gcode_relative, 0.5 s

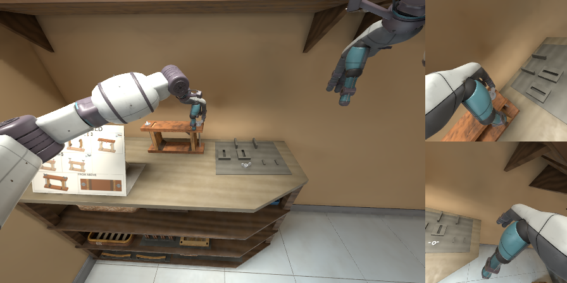R 739 -229 422, 0 0 -100, 98 -17 0, 119, tips 21 -14 152, 30 130 154, 6 130 155. L 832 256 207, 0 0 -100, -99 16 0, 51, tips 22 -10 153, 20 -108 155, 9 -55 92. Camera 229 22 546, 79 21 -58, 26 -97 0

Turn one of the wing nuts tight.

T1 G91 G1 X0.0 Y-0.1 Z0.0
T2 G91 G1 X-8.7 Y43.2 Z-1.0 A0.0 B0.0 C9.6 S49.4
T2 M100 (index) 0.1 1.1 -0.2
